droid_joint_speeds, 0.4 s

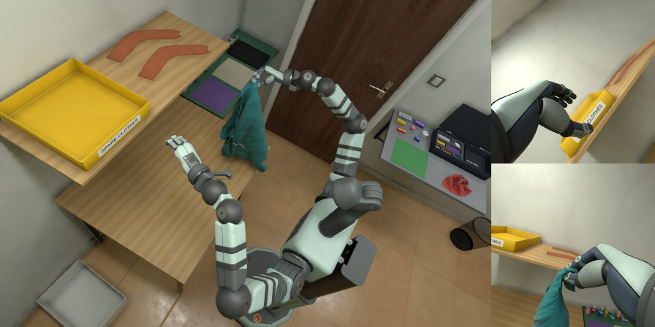R joints 153 49 62 79 41 -18 -26, 590 -240 687, 45 58 -68, 88 -14 46, 0, tips 12 32 105, 18 41 105, 4 41 105, -10 39 102. L joints 149 46 76 91 49 5 -52, 582 187 694, 69 -18 -70, -68 19 -71, 53, tips 12 -6 105, 17 -72 105, 3 -72 105, -11 -73 102. Torso joints 824. Base. Camera 251 547 1429, 17 -53 -83, -80 -57 20

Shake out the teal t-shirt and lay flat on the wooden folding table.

[0.08, -0.35, 0.02, -0.38, 0.08, -0.14, 0.11, 1.00, 0.000, 0.000, 0.000, 0.000, 0.000, 0.000, 0.000, 0.000, 0.000, 0.000, 0.000, 0.000, 0.10, 0.36, -0.02, 0.25, 0.08, -0.10, -0.01, 0.24, 0.000, 0.007, 0.000, 0.000, -0.007, 0.000, 0.000, -0.004, -0.001, -0.002, -0.004, 0.000, 0.000, 0.000, 0.000, 0.000]
